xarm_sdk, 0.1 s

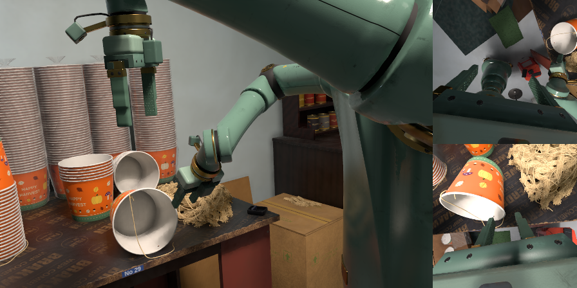R 500 -346 130, 53 -40 -75, -64 -77 -3, 44. L 474 -29 393, 0 0 -100, 0 -100 0, 110. Camera 230 590 467, 19 -96 -20, -98 -18 -6
right.set_servo_cartesian([500.2, -345.9, 129.9, -177.4, -41.5, -41.5])
right.set_gripper_position(337)
left.set_servo_cartesian([474.1, -29.2, 393.1, -179.9, 0.1, 0.1])
left.set_gripper_position(850)

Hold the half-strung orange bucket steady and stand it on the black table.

right.set_servo_cartesian([500.7, -346.1, 128.3, -177.4, -41.4, -41.5])
left.set_servo_cartesian([474.4, -29.1, 392.9, -179.9, 0.1, 0.1])
